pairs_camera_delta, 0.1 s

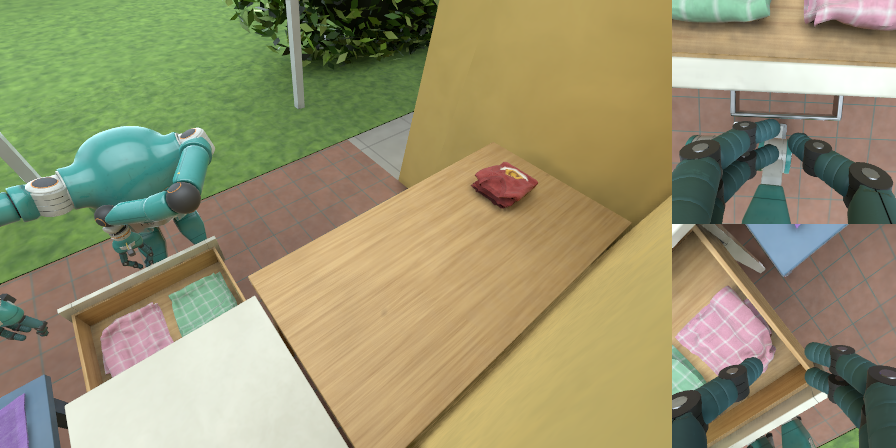R -815 291 848, -1 65 76, -100 1 -3, 33, tips 0 -26 146, 12 25 146, -12 25 147. L -718 148 1175, 8 74 66, -81 43 -39, 6, tips 0 12 145, 12 -11 146, -12 -11 146. Base. Camera 1763, 2 -65 -76

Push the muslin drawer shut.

R: position x=+0 y=+0 z=+0 rotation rx=+0.0 ry=+0.0 rz=+0.1 grip=+1 thumb thumb_x=+0 thumb_y=-1 thumb_z=+0 index index_x=+0 index_y=+1 index_z=+0 middle middle_x=+0 middle_y=+0 middle_z=+0 | L: position x=+2 y=+2 z=-1 rotation rx=+0.0 ry=+0.0 rz=+0.1 grip=+1 thumb thumb_x=+0 thumb_y=+0 thumb_z=+0 index index_x=+0 index_y=+0 index_z=+0 middle middle_x=+0 middle_y=+0 middle_z=+0
